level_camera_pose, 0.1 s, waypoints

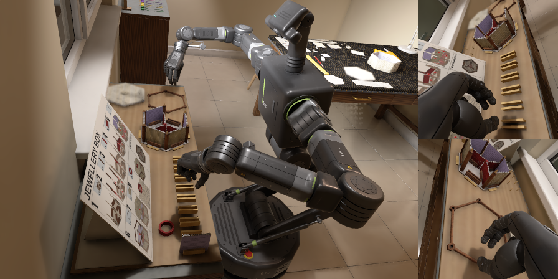R -66 690 1328, 0 100 0, -35 0 -94, 21, tips 15 29 124, 24 65 125, 6 65 125, -10 41 66, -21 39 60. L 49 635 624, -2 100 1, 56 2 -83, 17, tips 15 -31 124, 24 -63 125, 6 -63 125, -10 -40 66, -21 -39 60. Base. Camera 775, 9 61 79, 99 -14 0
R483673582500600500465500406021t500500500i500500500m500500500r500500500l500500500 L512659406498600501556502417017t500500500i500500500m500500500r500500500l500500500 B500500500

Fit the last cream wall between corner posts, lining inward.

R483673582499600500465500406021t500499500i500501500r500500499 L514661387499600500534500406017i500501500r500500501l501500500 B500499500
